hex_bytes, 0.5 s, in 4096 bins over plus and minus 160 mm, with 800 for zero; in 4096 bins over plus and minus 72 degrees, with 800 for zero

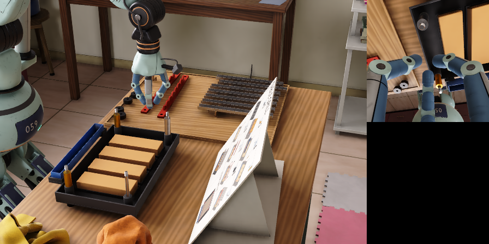R -96 655 1303, 0 100 -1, -87 -1 -49, 18, tips 0 -18 146, 14 8 146, -15 9 146. Base. Camera 1585, 0 48 87, 100 1 0

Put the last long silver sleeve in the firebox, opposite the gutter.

29053E86C802809739D83800800800800800800800800800800800800
